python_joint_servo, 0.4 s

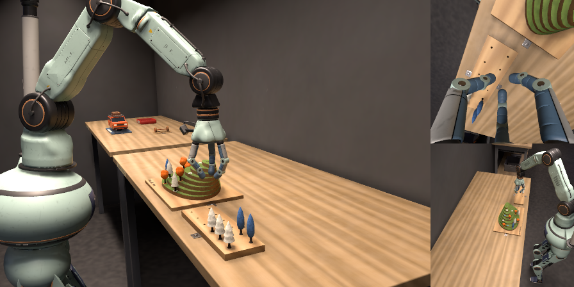R joints 40 29 100 5 47 -43, 382 -327 118, 0 1 -100, 100 -1 0, 28, tips 0 -22 146, 19 11 146, -19 11 146. Torso joints 305. Base. Camera 0 -1280 397, 38 91 -19, 92 -39 -4
arm.servo_j([0.705, 0.512, 1.748, 0.096, 0.814, -0.758])
arm.gripper.move(0.028)
arm.move_thumb(0.000, -0.022, 0.146)
arm.move_index(0.019, 0.011, 0.146)
arm.move_middle(-0.019, 0.011, 0.146)
torso.move(0.305)
base.move(0.000, 0.000, 0.000)

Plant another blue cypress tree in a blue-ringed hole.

arm.servo_j([0.847, 0.706, 1.408, 0.088, 0.961, -0.902])
arm.move_middle(-0.018, 0.011, 0.146)
